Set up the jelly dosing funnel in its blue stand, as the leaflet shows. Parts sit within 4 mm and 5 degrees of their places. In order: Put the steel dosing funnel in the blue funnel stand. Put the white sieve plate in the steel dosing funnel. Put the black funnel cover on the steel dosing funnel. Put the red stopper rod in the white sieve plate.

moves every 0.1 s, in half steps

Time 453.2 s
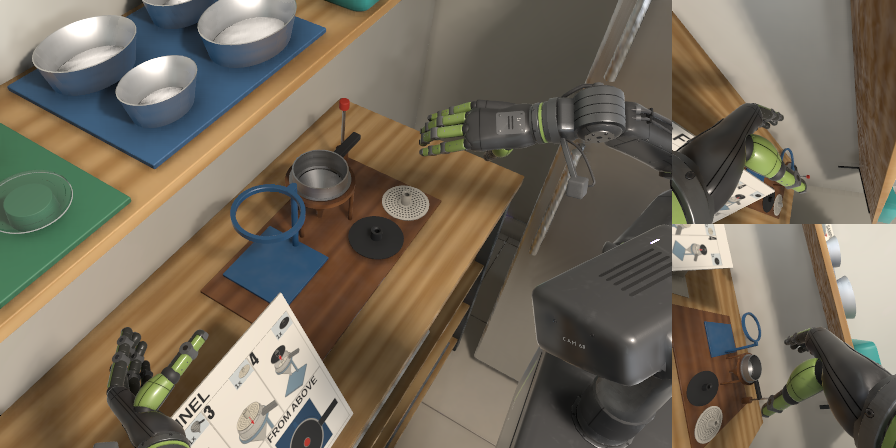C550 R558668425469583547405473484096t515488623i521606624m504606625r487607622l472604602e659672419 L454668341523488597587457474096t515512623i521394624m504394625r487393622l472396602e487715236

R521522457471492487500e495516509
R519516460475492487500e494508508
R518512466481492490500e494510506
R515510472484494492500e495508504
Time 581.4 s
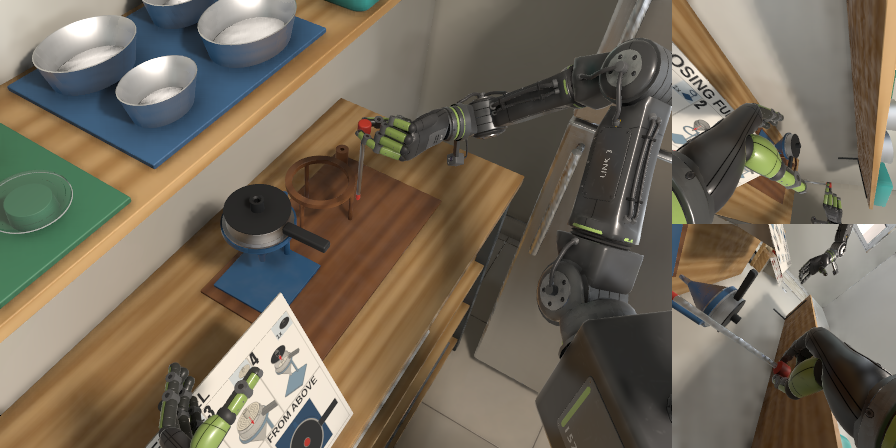C550 R520673449405492531469501405008t515531624i515563625m507545562r490543556l478541551e614624420 L471668329522489597587457475096t515512623i521394624m504394625r487393622l472396602e538705242

R436436478e506500499
R436436478e525520514
R438436479e523530524
R438438477e510534529
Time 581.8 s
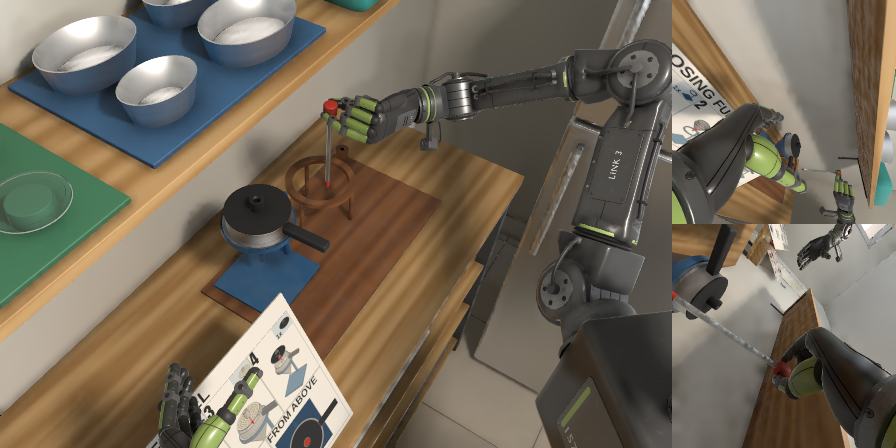C550 R505660444405492531469501405008t515531624i515563625m507545562r490543556l478541551e617626422 L471668329522489597587457475096t515512623i521394624m504394625r487393622l472396602e538705242

R437448475e498536532
R440462474e488536535
R450472475
R457482476
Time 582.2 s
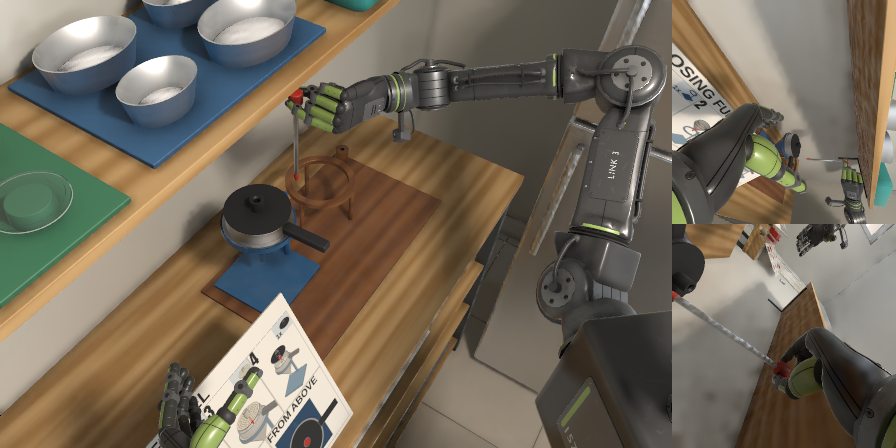C550 R491652439405492531469501405008t515531624i515563625m507545562r490543556l478541551e614632427 L471668329522489597587457475096t515512623i521394624m504394625r487393622l472396602e538705242

R459490476
R458492474
R460496473
R461500475
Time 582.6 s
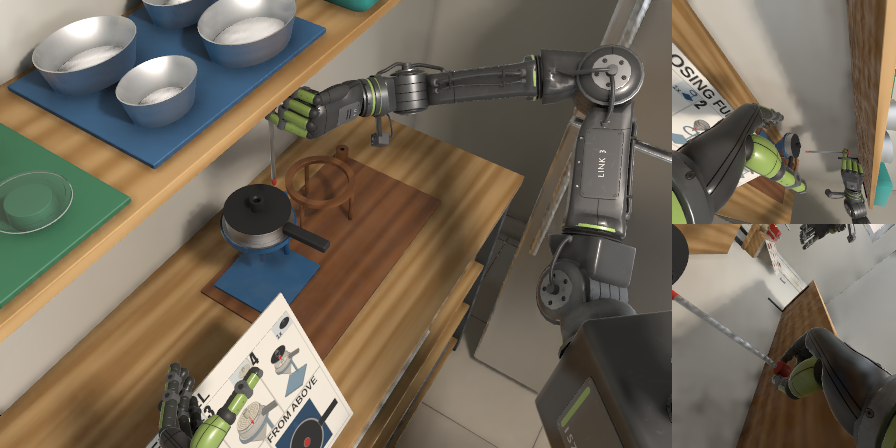C550 R481651434405492531469501405008t515531624i515563625m507545562r490543556l478541551e607634431 L471668329522489597587457475096t515512623i521394624m504394625r487393622l472396602e538705242

R464500477e467514514
R472498478e471510510
R486496485e483508506
Re493506504
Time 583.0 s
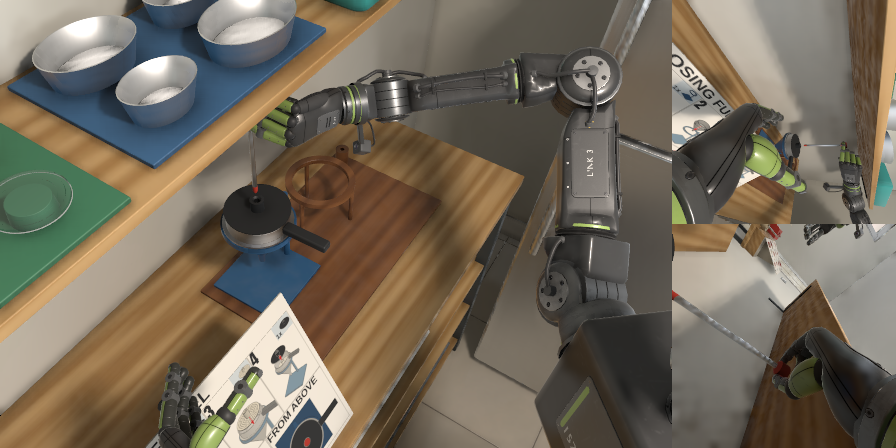C550 R474651430405492531469501405008t515531624i515563625m507545562r490543556l478541551e602637433 L471669329522489597587457475096t515512623i521394624m504394625r487393622l472396602e538705242

hold
hold
R504498498
hold
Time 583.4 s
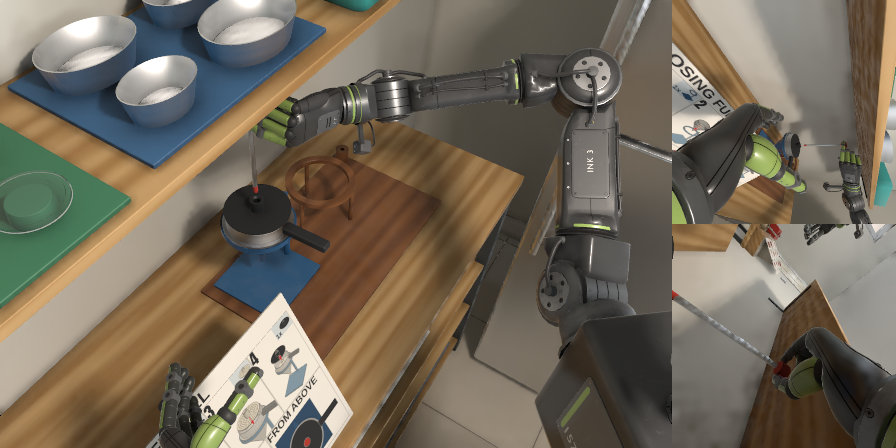C550 R475651430405491531469501405008t515531624i515563625m507545562r490543556l478541551e602637433 L471668329522489597587457475096t515512623i521394624m504394625r487393622l472396602e538705242

hold
hold
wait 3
R505496496
hold
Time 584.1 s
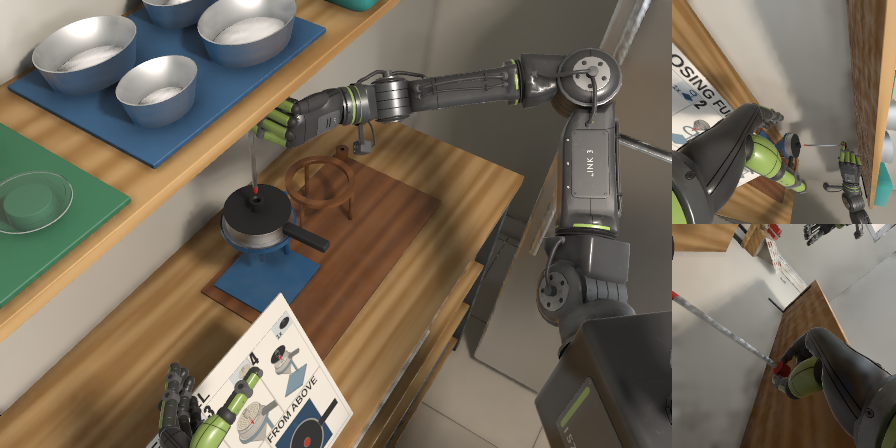C550 R475651430405491531469501405008t515531624i515563625m507545562r490543556l478541551e602637433 L471668329522489597587457475096t515512623i521394624m504394625r487393622l472396602e538705242

hold
R504496498
hold
R504502498
R504510498
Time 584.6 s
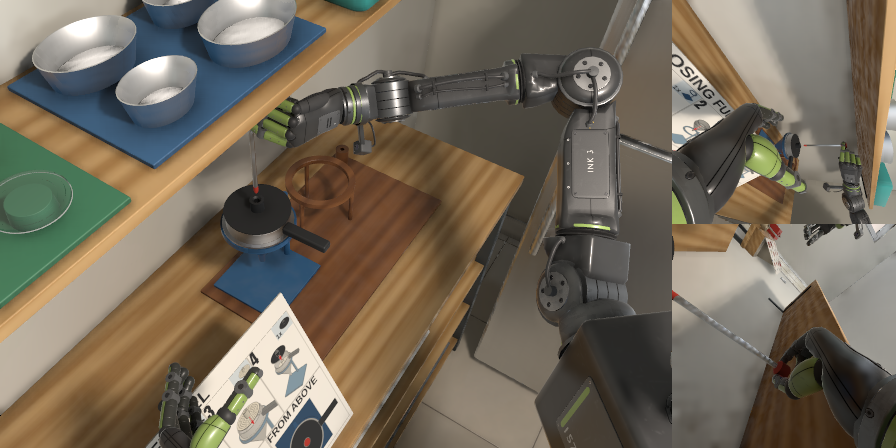C550 R475651430405491531469501405008t515531624i515563625m507545562r490543556l478541551e602637433 L471668329522489597587457475096t515512623i521394624m504394625r487393622l472396602e538705242

R503516496
R501518497
R502516499e495512509
R504514498e496508506
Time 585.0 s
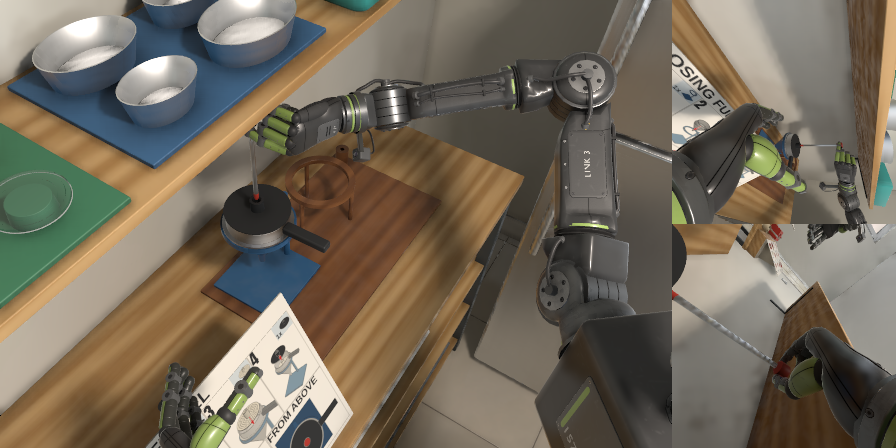C550 R475656430405491531469501405008t515531624i515563625m507545562r490543556l478541551e602640435 L471668329522489597587457475096t515512623i521394624m504394625r487393622l472396602e538705242

R505516497e497512508
R504520498e495518509
R501524497e494520510
R501528497e495522512
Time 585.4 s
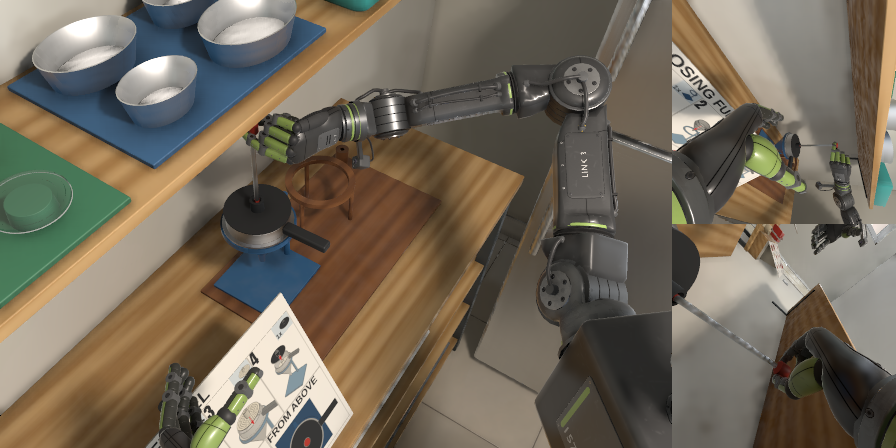C550 R475661430405491531469501405008t515531624i515563625m507545562r490543556l478541551e601644437 L471669329522489597587457475096t515512623i521394624m504394625r487393622l472396602e538705242

R504530498e495522512
R504530498e495522512
R501534497e490524512
R502540499e490526512
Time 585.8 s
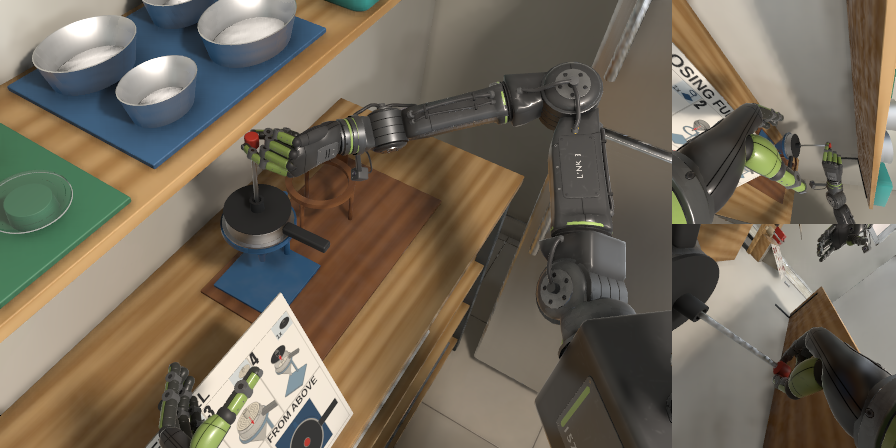C550 R475668430405491531469501405008t515531624i515563625m507545562r490543556l478541551e601649440 L471668329522489597587457475096t515512623i521394624m504394625r487393622l472396602e538705242

R502548499e490528512
R502552499e488530512
R502556499e486530512
R503556496e485530510
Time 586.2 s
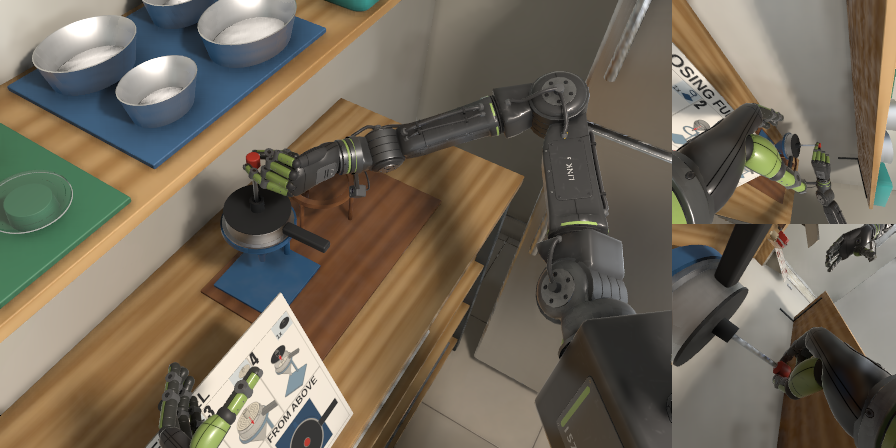C550 R474680430405491531469501405008t515531624i515563625m507545562r490543556l478541551e599655442 L471668329522489597587457475096t515512623i521394624m504394625r487393622l472396602e538705242

R501552497e484526508
R502538499
R504528498
R503518496
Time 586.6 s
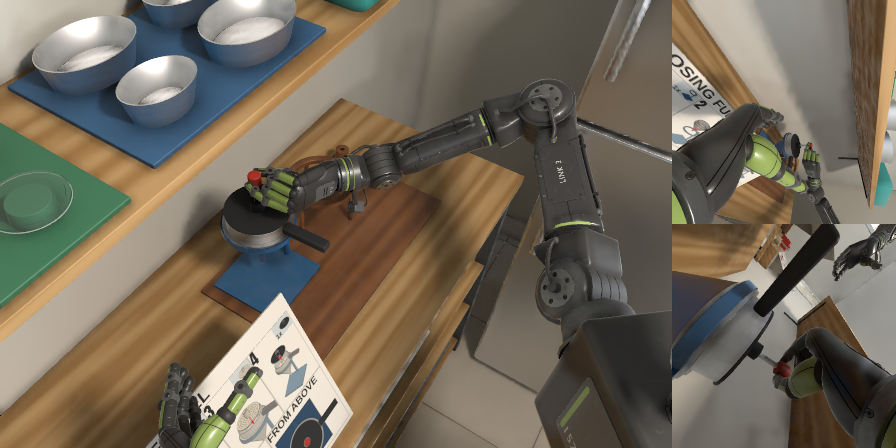C550 R474690431405491531469501405008t515531624i515563625m507545562r490543556l478541551e596659443 L471668329522489597587457475096t515512623i521394624m504394625r487393622l472396602e538705242

R503514496
R504514498
R502510499
hold
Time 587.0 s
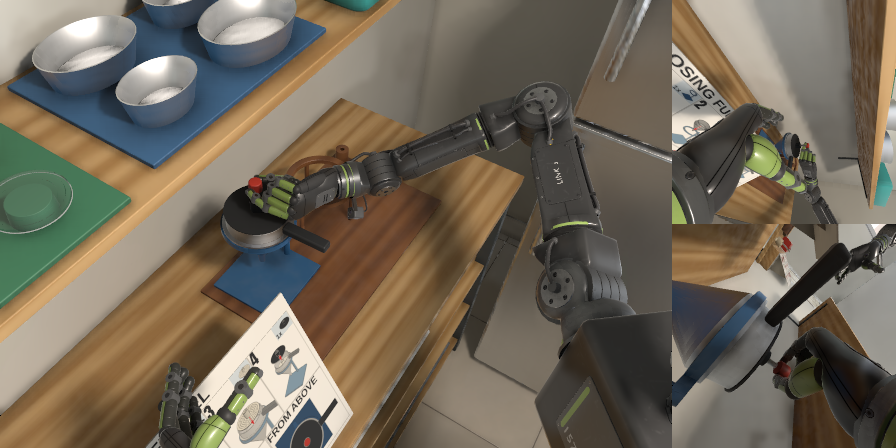C550 R474693430405491531469501405008t515531624i515563625m507545562r490543556l478541551e595661444 L471668329522489597587457475096t515512623i521394624m504394625r487393622l472396602e538705242

hold
hold
R513496496t501510497i502490497
R527496491t500501500i500499500
